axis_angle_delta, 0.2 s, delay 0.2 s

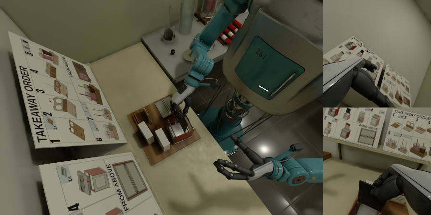R 447 -77 233, 19 45 -87, 96 -27 6, 0, tips 15 39 124, 22 51 126, 3 52 124. L 460 135 384, 25 -97 4, -90 -24 -37, 96, tips 15 12 123, 21 -106 124, 4 -106 125. Base. Camera 671 111 883, -24 -37 -90, -81 58 -2

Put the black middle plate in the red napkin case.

right position: -0.1 -0.1 -0.6; thumb: 0.8 4.0 -2.4; index: -0.4 -2.7 -1.5; middle: 0.2 -1.1 -0.6
base: 0.0 0.0 0.0
